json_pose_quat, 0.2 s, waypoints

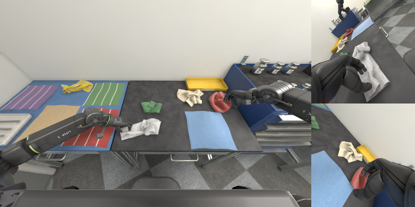R 496 -409 953, 0 0 -100, 98 18 0, 44, tips 13 11 104, 18 67 105, 3 68 105, -11 68 102, -23 70 92. L 398 176 837, 0 -1 -100, -34 94 -1, 31, tips 13 -17 105, 20 -62 106, 5 -61 106, -8 -34 55, -18 -33 50. Base. Head 0 50. Camera 130 -1 1396, 64 0 -77, 0 -100 0
{"right": {"position": [0.496, -0.409, 0.953], "rotation": [0.000, -0.641, -0.767, -0.001], "gripper": 0.044, "thumb": [0.013, 0.011, 0.104], "index": [0.018, 0.067, 0.105], "middle": [0.003, 0.068, 0.105], "ring": [-0.011, 0.068, 0.102], "little": [-0.023, 0.070, 0.092]}, "left": {"position": [0.398, 0.176, 0.837], "rotation": [0.000, 0.174, -0.985, 0.003], "gripper": 0.031, "thumb": [0.013, -0.017, 0.105], "index": [0.020, -0.062, 0.106], "middle": [0.005, -0.061, 0.106], "ring": [-0.008, -0.034, 0.055], "little": [-0.018, -0.033, 0.050]}, "base": [0.000, 0.000, 0.000], "head": [-0.001, 0.874]}

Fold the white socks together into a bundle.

{"right": {"rotation": [-0.002, -0.643, -0.766, 0.000], "gripper": 0.046, "index": [0.018, 0.068, 0.105], "ring": [-0.011, 0.069, 0.102], "little": [-0.023, 0.071, 0.092]}, "left": {"position": [0.395, 0.180, 0.817], "index": [0.020, -0.062, 0.105], "little": [-0.017, -0.033, 0.050]}, "head": [0.001, 0.874]}
